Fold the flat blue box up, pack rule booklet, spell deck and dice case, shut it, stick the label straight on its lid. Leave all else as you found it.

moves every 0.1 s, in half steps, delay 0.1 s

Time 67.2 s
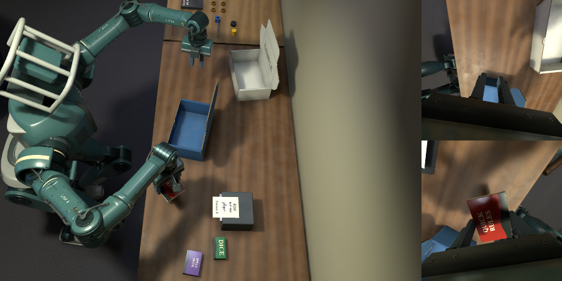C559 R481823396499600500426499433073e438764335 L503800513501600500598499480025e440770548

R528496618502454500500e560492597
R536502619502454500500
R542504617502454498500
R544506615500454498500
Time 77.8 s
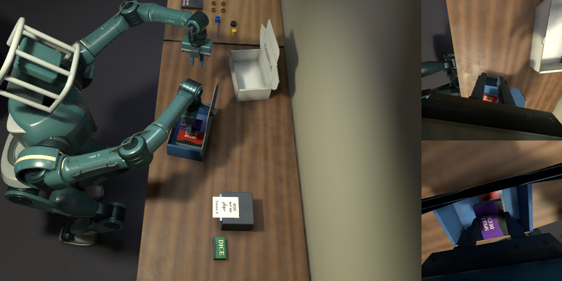C559 R499824457499600500480500402053e459768393 L503800513501600500598499480025e440770548

hold
R500520500
R502542500
R502552500
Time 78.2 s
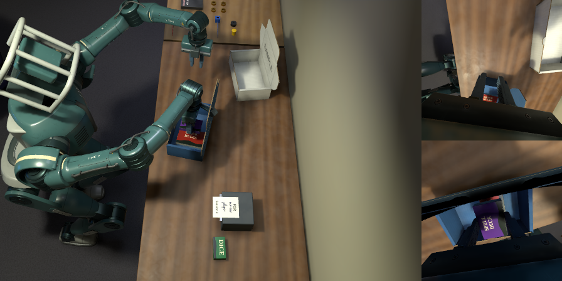C559 R499826457499600501481501402053e460768392 L503800513501600500598499480025e440770548

R500548500
R500548500
R500548498
R500540500
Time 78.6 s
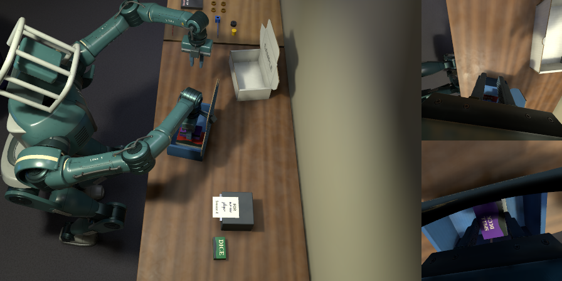C559 R499836457499600501480501402053e461774392 L503800513501600500598499480025e440770548

R500530500500500500515
R500516500
hold
R500500500
